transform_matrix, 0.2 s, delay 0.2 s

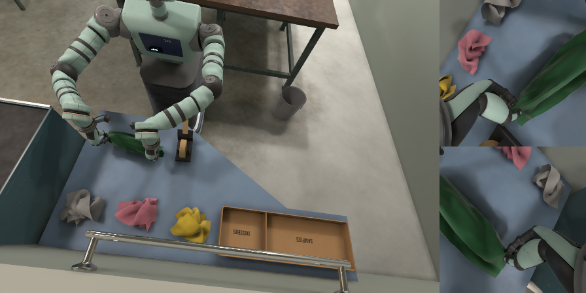R 598 -157 59, -55 6 -83, 83 -9 -55, 0, tips 13 35 104, 18 45 105, 3 44 104. L 623 72 59, -55 9 -83, -83 8 56, 2, tips 13 -34 103, 17 -49 104, 3 -47 104. Base. Camera 961 297 875, -44 5 -90, -12 99 11
right matrix: 0.108 0.828 -0.551 0.598 0.994 -0.091 0.057 -0.157 -0.003 -0.554 -0.833 0.059; gripper: 0.000; thumb: 0.013 0.035 0.104; index: 0.018 0.045 0.105; middle: 0.003 0.044 0.104
left matrix: -0.122 -0.826 -0.550 0.623 -0.992 0.085 0.092 0.072 -0.029 0.557 -0.830 0.059; gripper: 0.002; thumb: 0.013 -0.034 0.103; index: 0.017 -0.049 0.104; middle: 0.003 -0.047 0.104
base: 0.000 0.000 0.000

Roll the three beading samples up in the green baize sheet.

right matrix: 0.057 0.708 -0.704 0.556 0.998 -0.046 0.034 -0.157 -0.008 -0.705 -0.709 0.063; thumb: 0.014 0.043 0.100; index: 0.017 0.037 0.102; middle: 0.004 0.044 0.103
left matrix: -0.077 -0.705 -0.705 0.573 -0.997 0.038 0.070 0.073 -0.023 0.709 -0.705 0.064; gripper: 0.000; thumb: 0.014 -0.041 0.101; index: 0.018 -0.044 0.103; middle: 0.003 -0.046 0.103
